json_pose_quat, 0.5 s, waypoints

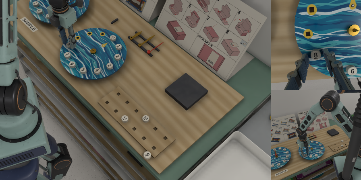R 275 393 74, 0 -1 -100, 53 -85 1, 38. Base. Camera 187 -651 1192, 20 53 -83, 94 -35 0
{"arm": {"position": [0.275, 0.393, 0.074], "rotation": [0.004, 0.961, 0.277, 0.001], "gripper": 0.038}, "base": [0.000, 0.000, 0.000]}

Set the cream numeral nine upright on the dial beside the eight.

{"arm": {"position": [0.296, 0.303, 0.108], "rotation": [0.004, 0.961, 0.277, 0.000]}}
